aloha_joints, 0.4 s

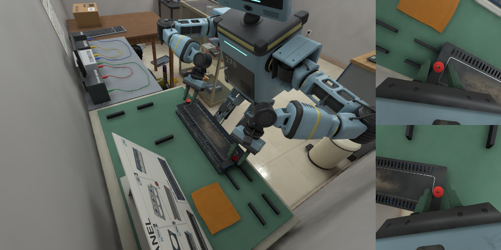R joints 116 17 -98 122 -120 81 88, 420 18 930, 42 17 -89, 37 -93 0, 39. L joints 86 87 -67 131 -115 75 61, 423 409 929, 37 9 -92, 23 -97 -1, 39. Torso joints 422. Base. Camera 788 614 1515, -36 -56 -75, -87 48 5
[1.500, 1.512, -1.168, 2.290, -2.004, 1.315, 1.061, 0.35, 2.025, 0.289, -1.715, 2.130, -2.101, 1.407, 1.533, 0.35, 0.422, 0.000, 0.000, 0.000]

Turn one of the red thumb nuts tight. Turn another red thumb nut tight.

[1.553, 1.377, -1.129, 2.077, -1.730, 1.550, 0.911, 0.35, 2.039, 0.246, -1.666, 1.941, -1.775, 1.431, 1.335, 0.35, 0.421, 0.000, 0.000, 0.000]
